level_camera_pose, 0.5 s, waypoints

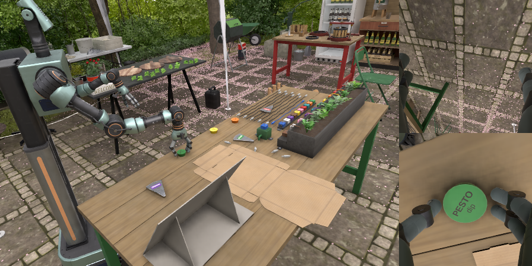R -164 809 1271, 0 100 0, 85 0 52, 60, tips 0 -38 145, 12 38 146, -12 39 147. L -522 685 1707, 34 94 -2, -68 26 69, 126, tips 0 75 145, 12 -74 147, -12 -74 147. Base. Camera 832, -4 48 88, 100 8 0
R459702568500600500585500552060t500500500i500500500m500500500 L369671677534594498432526569126t500500500i500500500m500500500 B500500500

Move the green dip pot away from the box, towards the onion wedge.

R459704568500600500585499552043t500509500i500491500m500491500 L369671677534594499432526569126
